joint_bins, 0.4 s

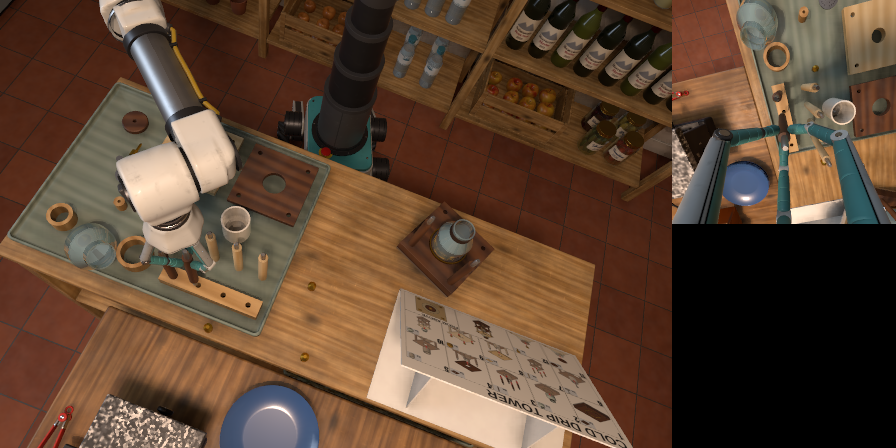R joints 80 45 -82 73 82 -88 -88, 676 -372 201, 0 0 -100, -44 90 0, 14, tips 0 -13 199, 12 6 200, -12 6 200. Torso joints 450. Base. Camera 952 -238 1037, -39 14 -91, 1 99 15

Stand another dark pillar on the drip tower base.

142 130 134 132 133 110 130 0 128 128 128 128 128 128 128 128 128 128 128 128 128
